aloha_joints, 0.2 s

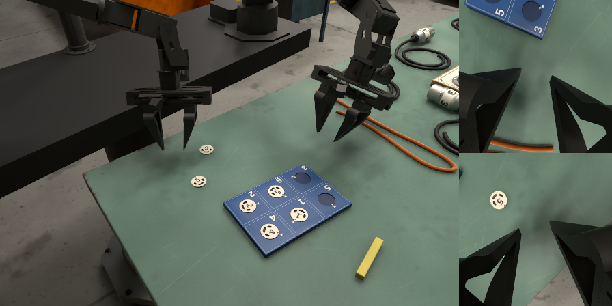R joints 62 40 74 -20 73 -67, 351 -65 43, 25 -24 -94, -69 -72 0, 38. L joints 26 45 62 22 66 104, 541 163 54, -3 -36 -93, -100 7 0, 38. Camera 786 -318 444, -56 51 -66, 68 73 -2
[0.448, 0.778, 1.090, 0.378, 1.160, 1.814, 0.58, 1.084, 0.690, 1.289, -0.354, 1.278, -1.173, 0.57]

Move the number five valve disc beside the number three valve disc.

[0.448, 0.778, 1.090, 0.378, 1.160, 1.814, 0.58, 1.018, 0.765, 1.183, -0.360, 1.294, -1.230, 0.57]
